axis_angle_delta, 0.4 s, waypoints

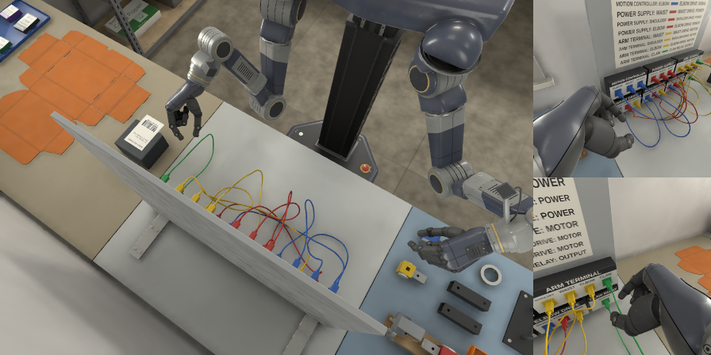R 478 -258 260, 48 42 -77, 72 -69 7, 12, tips 15 28 124, 15 66 126, 6 43 74, -10 40 66, -21 39 60. L 422 361 271, -2 -61 -79, -95 25 -17, 11, tips 15 -28 124, 15 -65 125, 7 -43 74, -10 -40 66, -21 -39 59. Base. Camera 738 181 1056, -31 -23 -92, -54 84 -3

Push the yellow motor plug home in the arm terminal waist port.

right position: -2.9 -4.8 0.6; rotation: -0.07 -0.09 0.99 27.3; gripper: 1.2; thumb: 0.0 0.0 0.0; index: -0.1 0.0 0.0; middle: 0.0 0.0 0.0; ring: 0.0 0.0 0.0; little: 0.1 0.0 -0.1
left position: 0.0 0.0 0.0; thumb: 0.0 0.0 0.0; index: 0.1 0.1 0.0; middle: 0.0 0.0 -0.1; ring: 0.0 0.0 0.0; little: -0.1 0.0 0.0
base: 0.0 0.0 0.0
